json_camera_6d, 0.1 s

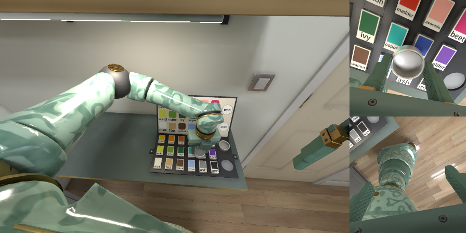R 274 96 210, 0 70 72, 91 29 -28, 110. L 105 142 551, 0 70 72, 100 -7 7, 49. Base. Head 24 46. Camera 564, 0 -69 -72
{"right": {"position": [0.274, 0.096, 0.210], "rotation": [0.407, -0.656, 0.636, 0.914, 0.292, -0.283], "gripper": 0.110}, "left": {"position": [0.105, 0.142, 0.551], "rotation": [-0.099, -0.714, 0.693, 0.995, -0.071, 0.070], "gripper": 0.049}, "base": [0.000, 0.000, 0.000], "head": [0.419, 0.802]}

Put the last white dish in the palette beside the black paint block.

{"right": {"position": [0.274, 0.096, 0.210], "rotation": [0.406, -0.657, 0.636, 0.914, 0.293, -0.282], "gripper": 0.110}, "left": {"position": [0.169, 0.154, 0.538], "rotation": [-0.021, -0.717, 0.697, 1.000, -0.020, 0.010], "gripper": 0.039}, "base": [0.000, 0.000, 0.000], "head": [0.417, 0.802]}
